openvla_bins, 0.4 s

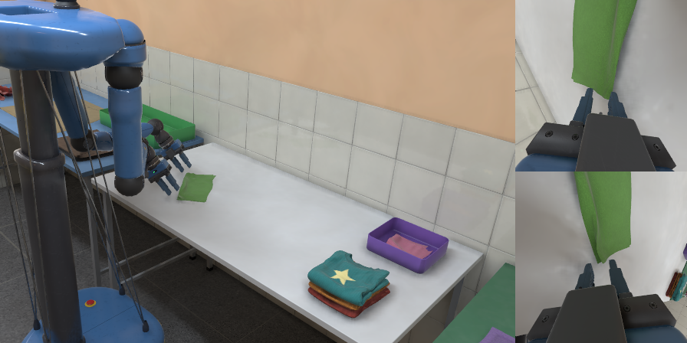R -347 74 2040, 54 78 31, 84 -48 -26, 30. L -327 -21 2258, 54 78 32, -84 48 26, 31. Base. Camera 953, 5 -91 -40

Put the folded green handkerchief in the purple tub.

130 115 123 128 121 143 95 128 115 122 129 121 144 96 128 128 128
